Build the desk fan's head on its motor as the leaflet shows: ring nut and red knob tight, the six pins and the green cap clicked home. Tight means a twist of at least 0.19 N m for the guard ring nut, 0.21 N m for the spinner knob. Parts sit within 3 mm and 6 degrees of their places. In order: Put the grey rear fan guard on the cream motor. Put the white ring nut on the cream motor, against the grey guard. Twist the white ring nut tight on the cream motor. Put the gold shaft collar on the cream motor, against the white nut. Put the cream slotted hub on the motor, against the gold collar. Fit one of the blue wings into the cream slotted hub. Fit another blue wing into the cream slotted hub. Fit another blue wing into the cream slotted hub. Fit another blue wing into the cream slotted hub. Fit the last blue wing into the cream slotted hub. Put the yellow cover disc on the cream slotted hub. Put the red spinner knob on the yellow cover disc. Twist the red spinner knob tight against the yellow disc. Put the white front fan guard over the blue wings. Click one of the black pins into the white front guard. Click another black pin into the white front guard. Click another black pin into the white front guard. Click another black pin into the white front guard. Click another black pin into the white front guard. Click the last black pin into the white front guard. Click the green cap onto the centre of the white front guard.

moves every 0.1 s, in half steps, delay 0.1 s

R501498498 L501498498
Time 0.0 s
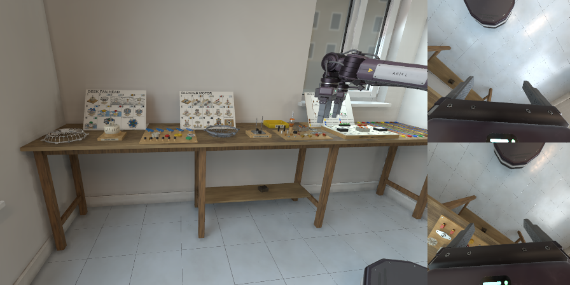C518 R669555545500600500440500420110e739504486 L611545467500600500440500420110e673503403

R509502495
R520506489
R541516478
R565526468 L503498497
R585534461
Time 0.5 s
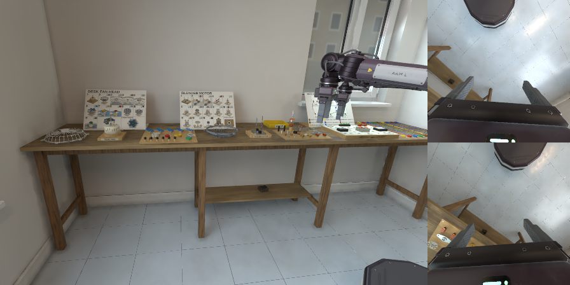C518 R675558542500600500440500420110e743506483 L611545467500600500440500420110e673502403

R596540455
R600544452
R600544452
R600542452
R600544450
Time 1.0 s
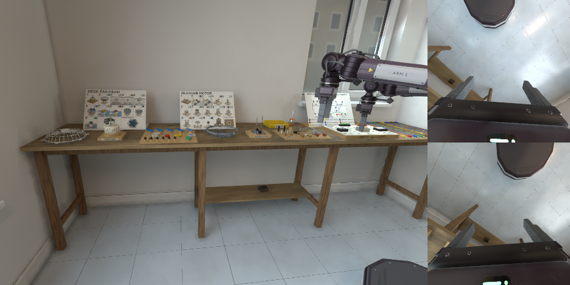C518 R704571528500600500440500420110e766509462 L611545467500600500440500420110e673502403

R600544450
R601542453
R600542452
R600544452
R601544453e539470447
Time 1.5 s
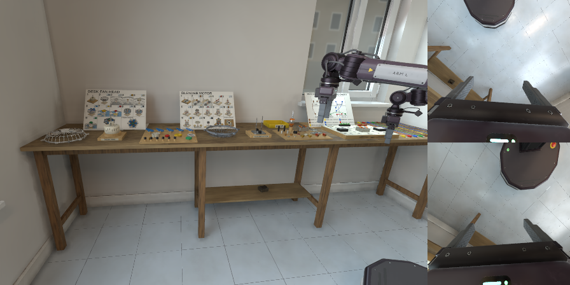C518 R728582517500600500440500420110e778504446 L611545467500600500440500420110e673502403

R601544453e549468464
R600542452e547468470
R602542451
R594540454
R584536459
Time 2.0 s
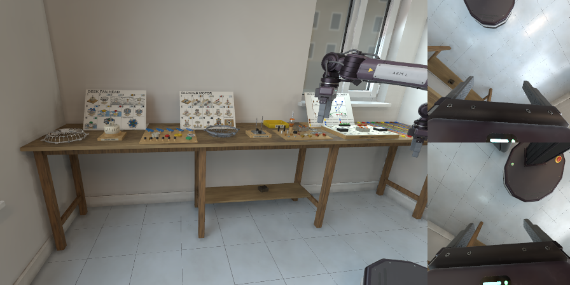C518 R756594504500600500440500420110e789495435 L611545467500600500440500420110e673502403

R562526471
R538516481
R519508491
R509502495
hold
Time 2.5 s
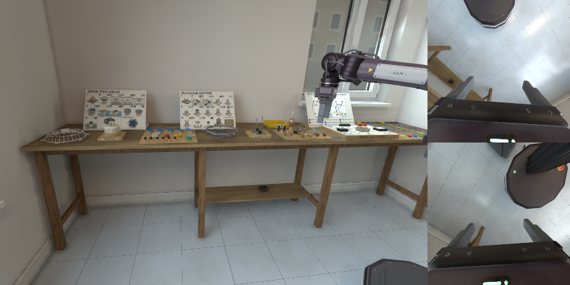C518 R768599498500600500440500420110e793491431 L611545467500600500440500420110e673502403

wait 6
R501498498
L500496504501502503500
L499490519504504506500
L496482535509506510500
R501500498 L496476557511510515500
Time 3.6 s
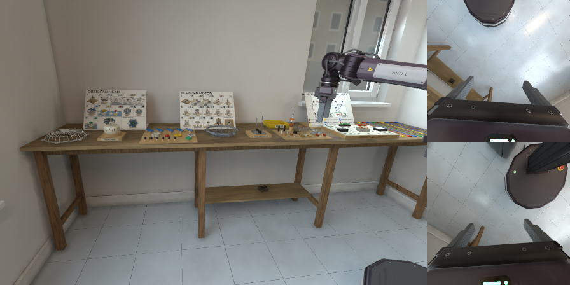C518 R768599498500600500440500420110e793491431 L611544470497600502438500421110e672502404

L499466575515514521500
L506458591521518524500
L515450606524522525500e475484518
L529444618526526526500e470480520
L548440626529532525500e470478520
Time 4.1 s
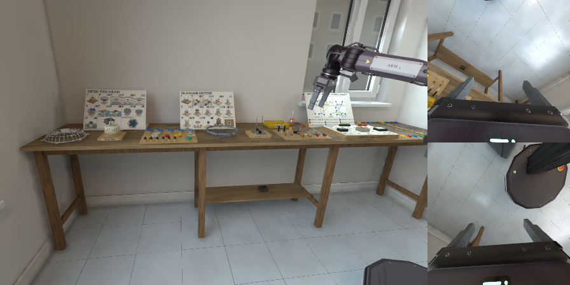C518 R768599498500600500440500420110e793491431 L612533495478595521426498433110e666498408

L569440628532538522500e472476521
L590438628534540518500e469472522
L612426628535544514500e464464531
L630406625538548513500e458450539
L645398609536550508500e454438544
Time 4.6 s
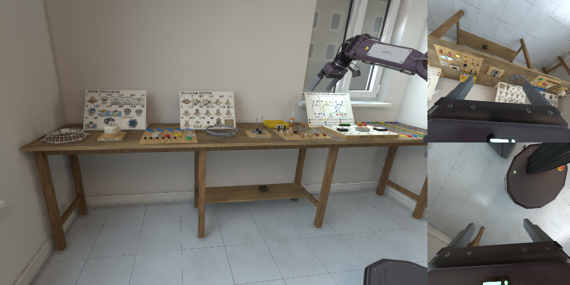C518 R768599498500600500440500420110e793491431 L632518527475581553409498459110e659492413

L658414584526554504500e455428546
L661444549515554500500e460424544
L652476515503552499500e463420539
L628508483490548498500e467416534
L598534456478542500500e471414529
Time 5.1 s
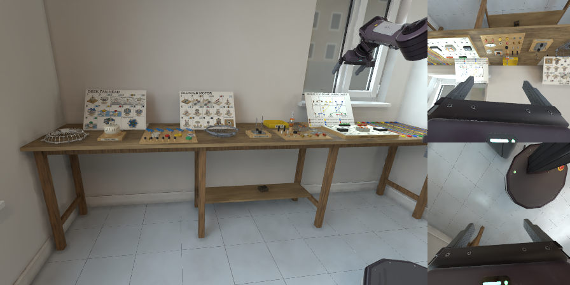C518 R768599498500600500440500420110e793491431 L673500547503568573400498506110e648472425

L563550435468534500500e477414525
L526560420461524501500e482416523
L493562411456512506500e486418518
L465556406453502509500e492422514
L447544407455496510500e497426512
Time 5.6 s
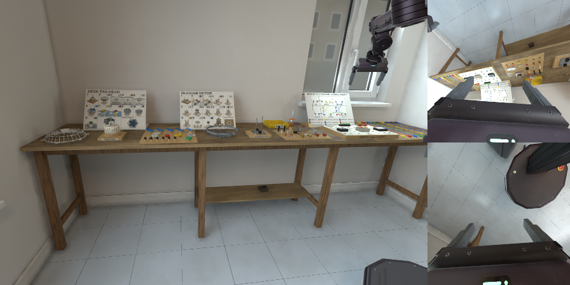C518 R768599498500600500440500420110e793491431 L687514530519586547405503532110e641450431

L435532411457490510500e500432506
L428520417461486512500e503440510
L431510426467482512500e502448505
L439502438474482511500e505456504
L448496448478484511500e508464506
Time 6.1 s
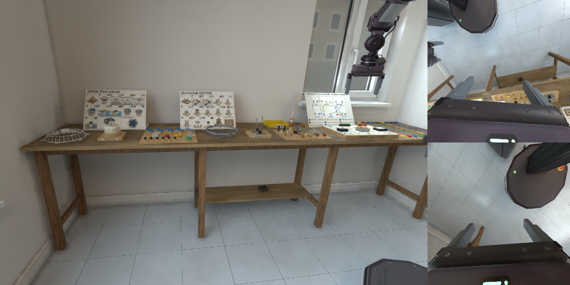C518 R768599498500600500440500420110e793490431 L668523506505599510402503518110e641431432

L459494462484488508500e508476506
L476496475490492504500e504484502
L490496487e502492501
hold
L500498496
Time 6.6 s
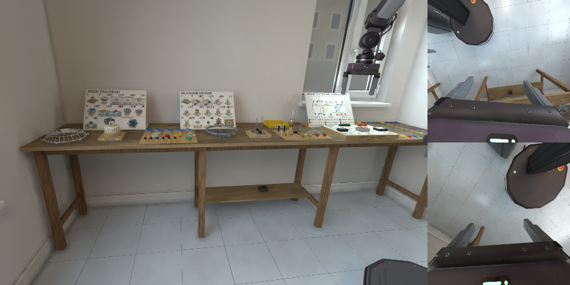C518 R768599498500600500440500420110e793491431 L661522499500600500401500510110e641427432

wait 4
L502498494
hold
hold
hold
R501502498 L502502496
R501510498e499512502 L502510496e503514503
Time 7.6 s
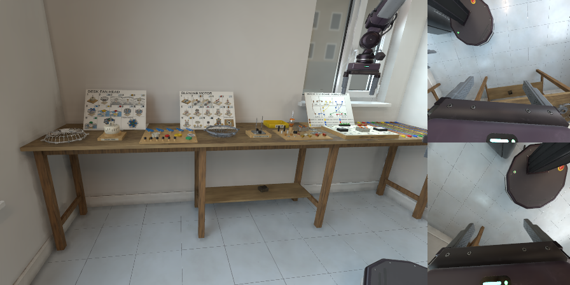C518 R768599498500600500440500420110e793491431 L661522499500600500401500510110e641427432

R501522498e498526499 L502524496e503526503
R499534497e498538499 L500534496e501538503
R499544497e500544504 L499544497e501544503
R501552498e501546507 L499550497e503550503
R501546498e500544504 L502546496e503546503
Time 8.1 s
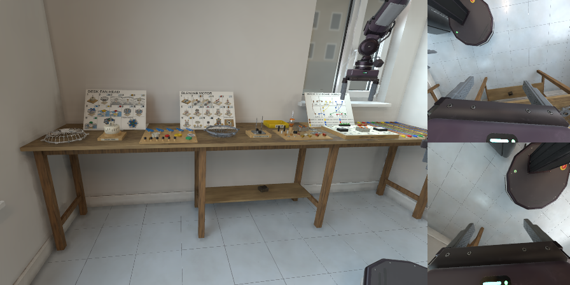C518 R768609498500600500440500420110e793501431 L661531499500600500401500510110e641437432

R501538498e498542499 L502538496e501542503
R502540496e499542502 L502540496e501544503
R502540496e499542502 L500538496e501542503
R501538498e499542502 L499538497e503540503
R500538500e500542500 L501538498e503540503
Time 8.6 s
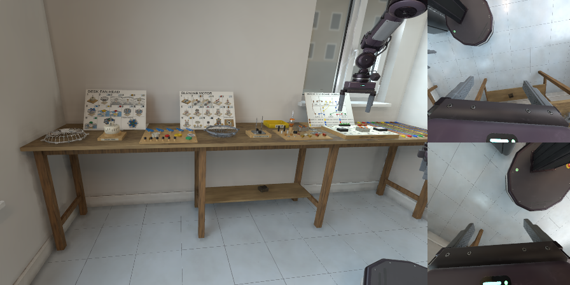C518 R768620498500600500440500420110e793512431 L661543499500600500401500510110e641448432

R501540498e499542502 L501540498e503544503
R501538498e500540500 L502538496e501542503
R499538497e500540500 L502538496e502540501
R499538497e500542500 L500538496e502540501
R501538498e500542500 L499538497e501542503
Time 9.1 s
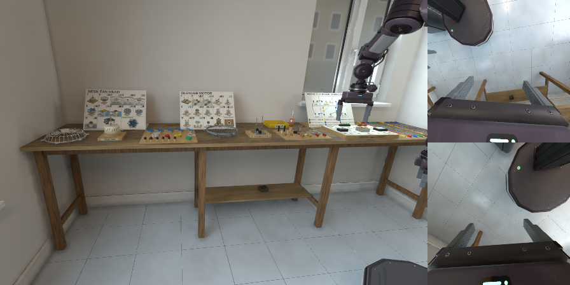C518 R768630498500600500440500420110e793521432 L661553499500600500401500510110e641457432

R501534498e499540497 L501532498e502540501
R501524498e498534495 L501522498e502530501
Re500518496 L500510496e502516501
hold
hold
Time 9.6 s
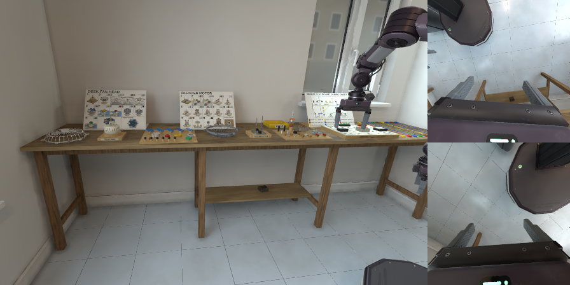C518 R768638498500600500440500420110e793530430 L661561499500600500401500510110e641466432

hold
L501500498
hold
Re510500508
Re520496515
hold
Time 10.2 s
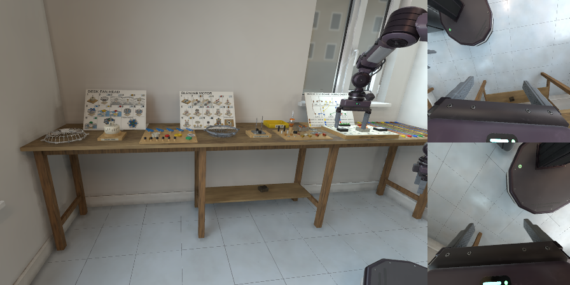C518 R768638498500600500440500420110e794530431 L661561499500600500401500510110e641466432

hold
hold
hold
B502501499
R501500498 B507504496
B514507493
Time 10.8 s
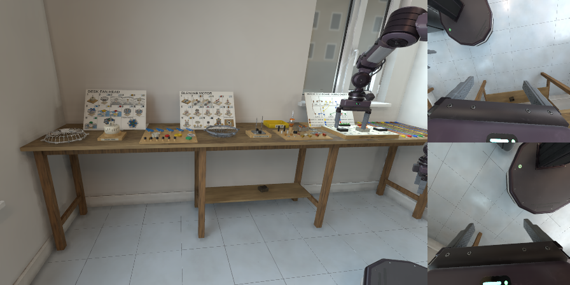C518 R768638498500600500440500420110e794529432 L660561499500600500401500511110e640466433

B521510489
B528513486
B534516483
B539519480
B544521477
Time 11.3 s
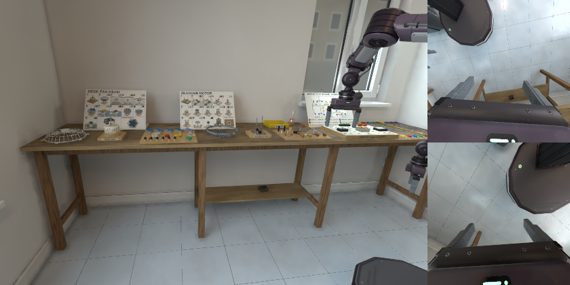C518 R758638500500600500436500423110e782529433 L651561505500600500401500515110e628466440

B548523475
B551524473
B555525472
B557526471
B558527470
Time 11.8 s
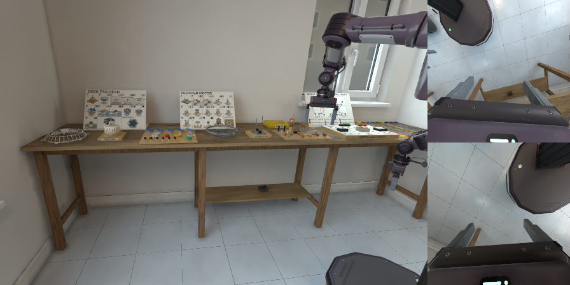C518 R737638504500600500429500430110e755529435 L631561520500600500403500524110e602466457

B559527469
B559527470
B557527471
B555526471
B553524472
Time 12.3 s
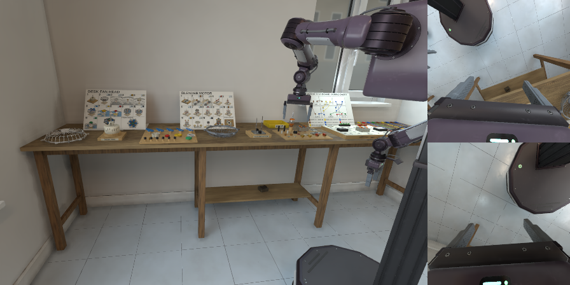C518 R711638514500600500421500439110e718529444 L608561543500600500407500536110e569466486

B550523474
B545522477
B540519479
B535517482
B529514485
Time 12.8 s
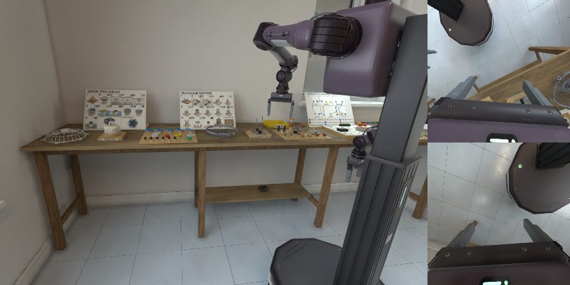C518 R693638522500600500415500447110e695529451 L593561561500600500411500545110e550466507

B523511488
B517508491
B510505494
B504503497
B504504498
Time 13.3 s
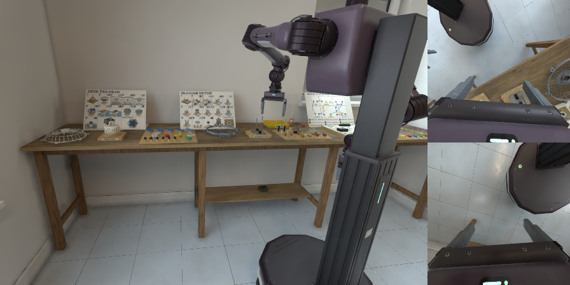C518 R687638526500600500414500450110e687529454 L588561568500600500412500548110e544466514

B508509495
B514516490
B520523486
B526529482
B531534479
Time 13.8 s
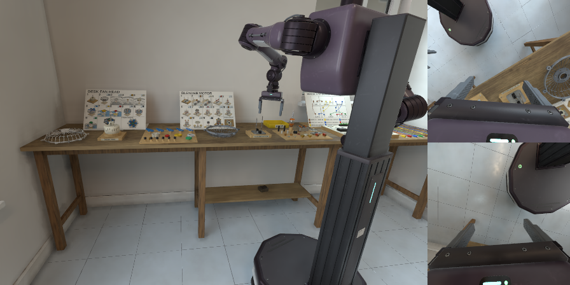C518 R681638526500600500412500452110e678529455 L583561571500600500414500550110e537466518

B535538476
B538542473
B541545471
B543548470
B545550469
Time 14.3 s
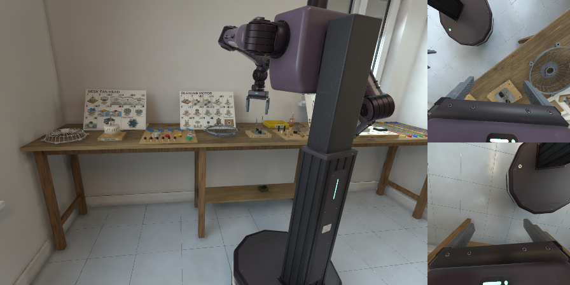C518 R656638528500600500408500462110e642529458 L564561583500600500420500559110e510466537

B546551468
B547551467
B547551467
B545549469
B543547470
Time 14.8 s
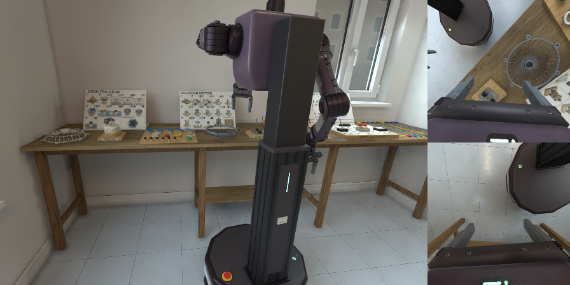C518 R630638532500600500404500472110e613529463 L545561597500600500427500568110e489466556

B540544472
B537541474
B533537477
B528532480
B523526484
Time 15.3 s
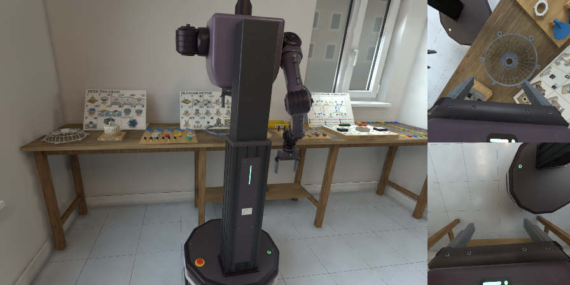C518 R605638540500600500401500483110e578529474 L527561614500600500435500576110e466466581

B518520487
B513514491
B507508495
hold
hold
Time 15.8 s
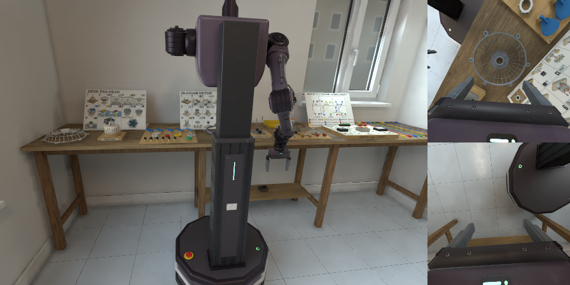C518 R597638543500600500401500487110e570529477 L522561620501600500437500578110e461466587

hold
hold
hold
hold
hold
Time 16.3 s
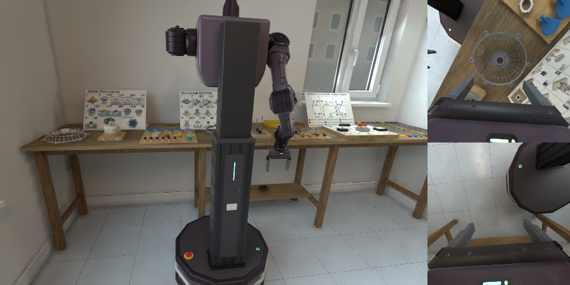C518 R597638543500600500401500487110e570529477 L522561620500600500437500578110e461466587

hold
L499508497500490500500
L499522497500478500500
L497542497500458500500
L497560497500438500460
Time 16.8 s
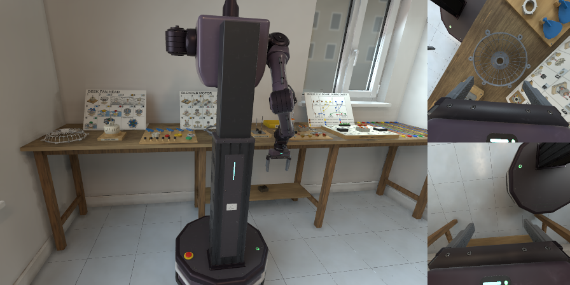C518 R597638543500600500401500487110e570529477 L522563620500600500431500573110e461468587

L496576498502422501460
L497582497502414501460
L498574495500424500500e512558492
L499558497501438498460e511544494
L498542499503456499470
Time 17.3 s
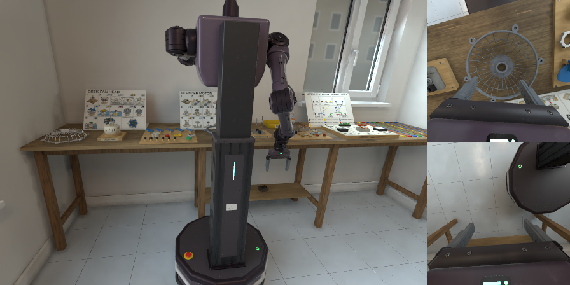C518 R597638543500600500401500487110e570529477 L522585619500600500400500506077e464486586

L497530497500470500500
L499516497500482500500
L499506497500490500500
hold
hold
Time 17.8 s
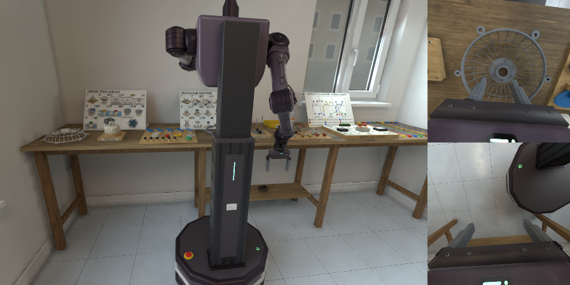C518 R597638543500600500401500487110e570529477 L522591619499600500401499484055e465491585

L495512496
L492528494501498498500
L486546492e495534491
L484558491502496501500e498552484
L490554492e503550482
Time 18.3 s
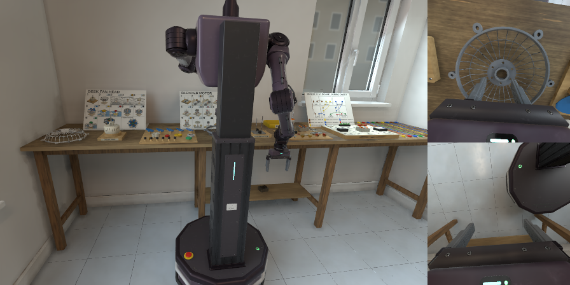C518 R597638543500600500401500487110e570529477 L520597619500600500401500483055e464495584

L496540494e508534486
L499522497e508520490
L499512497e505514493
hold
hold
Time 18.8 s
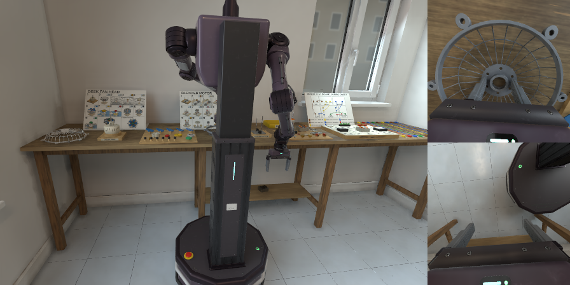C518 R597638543500600500401500487110e570529477 L519607618499600500402499482055e465504581

hold
L498498499
L498498499500500500460
L499498497500500500460
L499498497500500500460
hold
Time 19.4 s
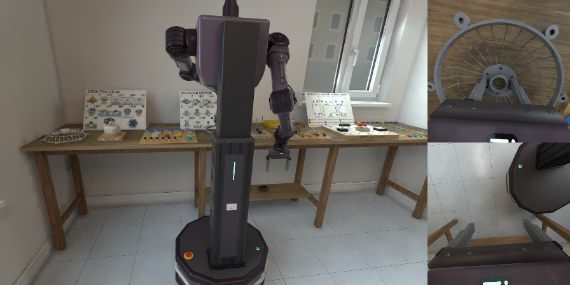C518 R597638543500600500401500487110e570529477 L519607618499600500402499482055e465504581

L499500497500500500460
L499500497501500498490
L499500497501500498490
L499500497500500500490
hold
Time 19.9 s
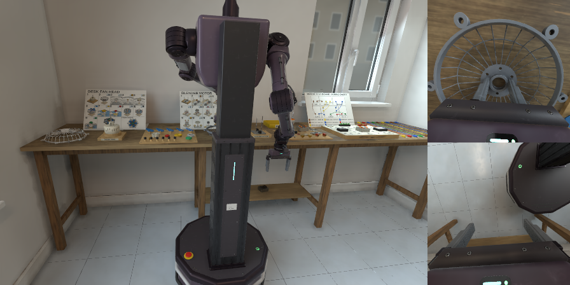C518 R597638543500600500401500487110e570529477 L519607618499600500402500482041e465504581

hold
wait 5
L498484499
L498464499
L496434498
L491414496
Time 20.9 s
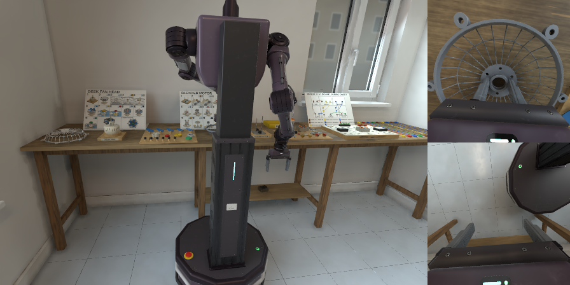C518 R597638543500600500401500487110e570529477 L519603618500600500402500482041e463502582

L466420493
L435442489
L405462485e402478492
L383474480e387480480
L375480479e386482468
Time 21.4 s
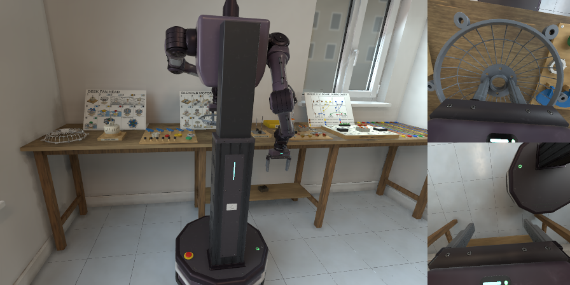C518 R597638543500600500401500487110e570529477 L503585615500600501402500482041e438493581

L377480480e393480460
L377480480e399476452
L377480478e404478443
L377480478498502499500e413476438
L377480480e423474436
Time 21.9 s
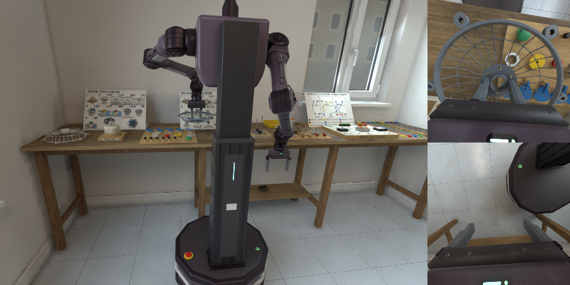C518 R597638543500600500401500487110e570529477 L472581611500600501402500482041e415489571

L377480480e427472429
L377480478
L377480480
L377480480
L377480480
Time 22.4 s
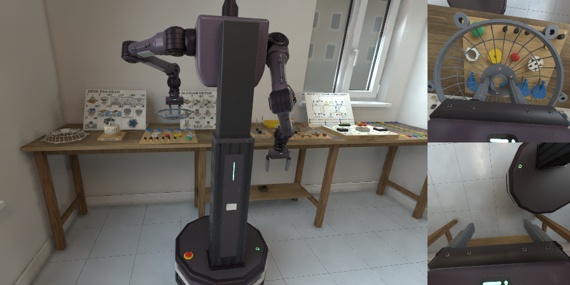C518 R597638543500600500401500487110e570529477 L434575605501600500401501483041e393481547

L378480480
L378480480
L377478480
L377478478e486484460
L379480479e491486470
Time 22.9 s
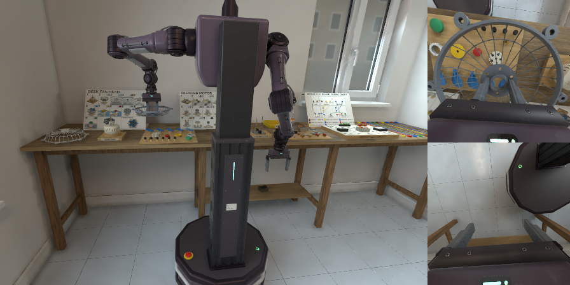C518 R597638543500600500401500487110e570529477 L400570600501600500401501483041e387477531

L378482480501500503500e494492478
L378486480e496496490
L378490480e500498500
L380492481e504498512
L391494481
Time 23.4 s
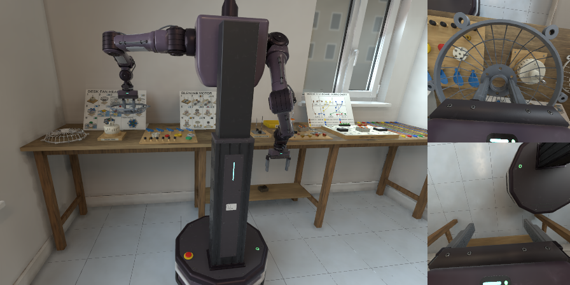C518 R597638543500600500401500487110e570529477 L369567595501600500401501483041e386476528

L407496484499502502500
L432496487
L455496493
L474496494
L489496495
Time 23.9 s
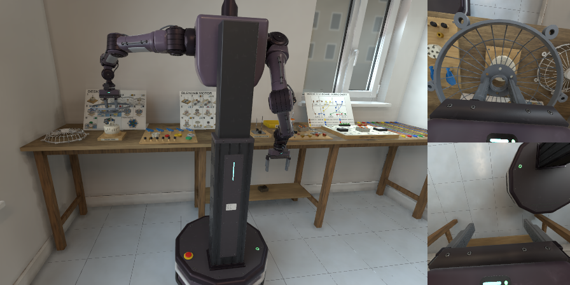C518 R597638543500600500401500487110e570529478 L346567592500600500401500484041e388477535

L497496497
hold
hold
hold
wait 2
L507496499
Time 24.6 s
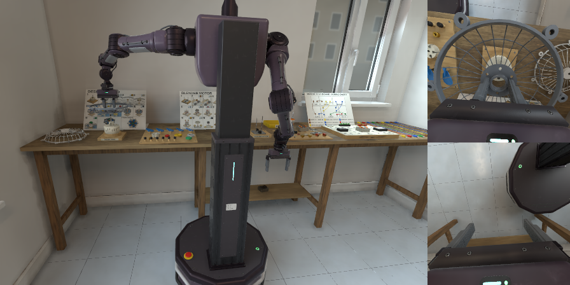C518 R597638543500600500401500487110e570529477 L344567592500600500401500484041e389477537

hold
L505496498
hold
hold
L502508494
L501522492
